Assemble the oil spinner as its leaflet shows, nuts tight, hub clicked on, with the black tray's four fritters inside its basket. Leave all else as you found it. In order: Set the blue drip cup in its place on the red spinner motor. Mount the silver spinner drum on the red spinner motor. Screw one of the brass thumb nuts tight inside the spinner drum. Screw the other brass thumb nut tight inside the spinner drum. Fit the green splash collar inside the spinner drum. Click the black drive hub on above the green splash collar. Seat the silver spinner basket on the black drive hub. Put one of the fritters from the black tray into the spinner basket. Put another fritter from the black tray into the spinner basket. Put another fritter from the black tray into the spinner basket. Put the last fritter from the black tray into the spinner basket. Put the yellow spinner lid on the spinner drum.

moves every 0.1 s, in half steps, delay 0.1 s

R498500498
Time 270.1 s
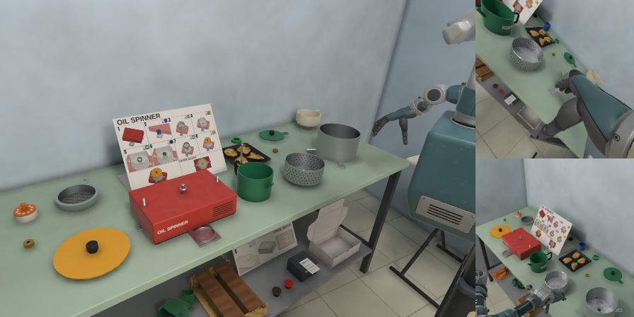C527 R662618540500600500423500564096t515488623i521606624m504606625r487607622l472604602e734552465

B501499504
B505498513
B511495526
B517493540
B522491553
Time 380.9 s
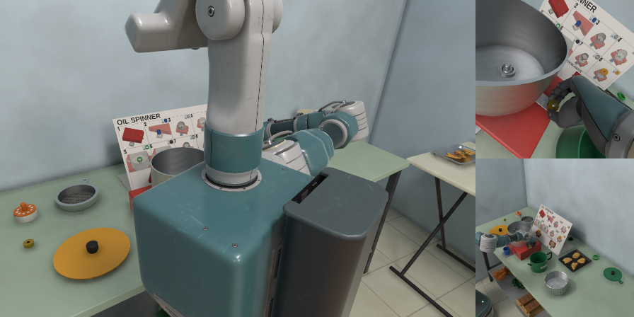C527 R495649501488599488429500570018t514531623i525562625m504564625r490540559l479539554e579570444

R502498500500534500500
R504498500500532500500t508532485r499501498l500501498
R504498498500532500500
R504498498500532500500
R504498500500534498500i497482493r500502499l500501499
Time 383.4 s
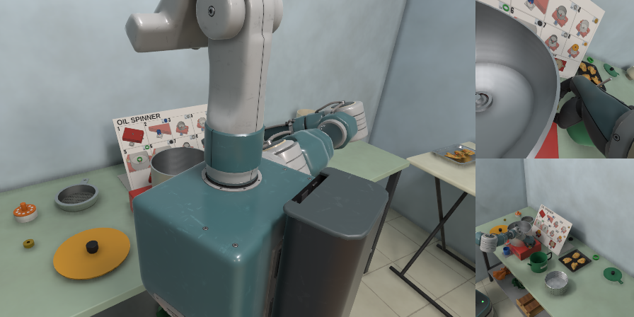C527 R495649501483598496478500598022t509529623i525564626m507567626r490543556l478542551e578570445

Rt501497499i500503499m500504499
Rt504490500i500510499m500509499r500498504l500498504
Rt504488501i499513500m500510500r500499504l500499503
Rt504491501i499509500m500506500r500498507l501498506
Rt503496501l501499502
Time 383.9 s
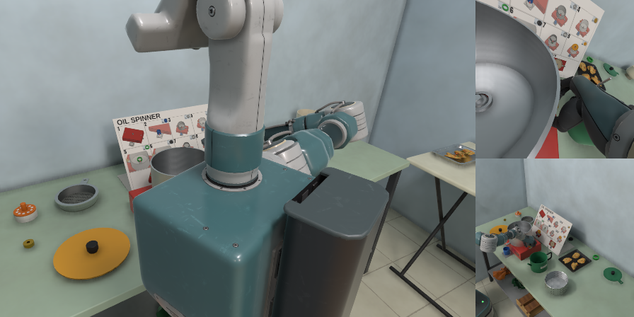C527 R495649501483598496479500598043t513519623i525576625m506577625r490541559l478541554e578570445

Ri499500500r500500504l500500502
Rr500500502l500500502
R502498498r500500502
R502496498
R504488500r500500502l500500502
R508478502
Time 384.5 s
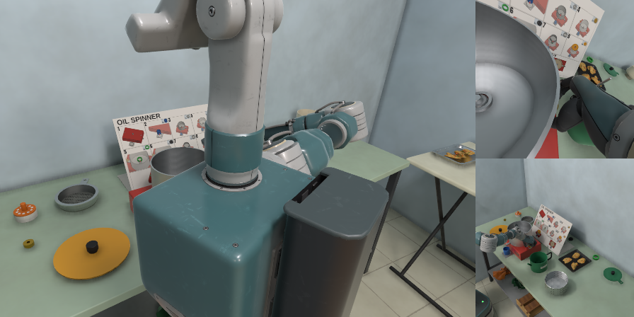C527 R495648501483598496478500598046t515517624i524577625m506577625r490541565l478540558e579570445

R514462507l501500501
R519448511
R512430507502494498500
R504416500504488496500
R490402492508482496500
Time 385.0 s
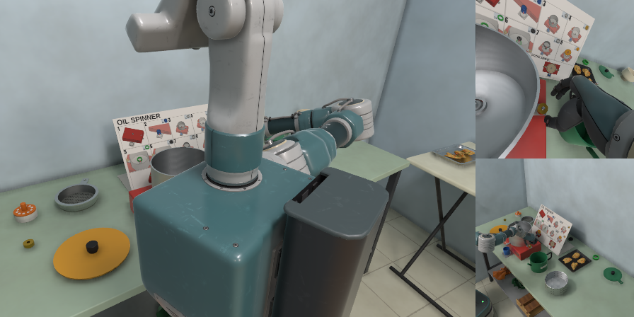C527 R498638503484599496477500597046t515517624i524577625m506577625r490541566l479540559e582567442

R479392487508478496500
R465390479510474494500
R451396472510474494500
R430416463508474494500
R414436454508476494500
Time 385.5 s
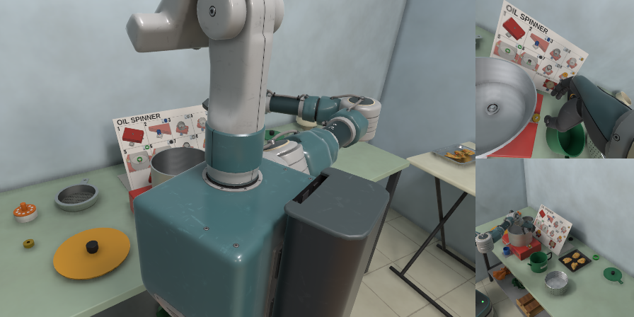C527 R492612500489599501459494591046t515517624i524577625m506577625r490541566l479540559e583566441

R402460448508476494500
R396480446510476494500
R393500445510474494500
R393514443510476494500e420528542
R397524442508476496500e417528534
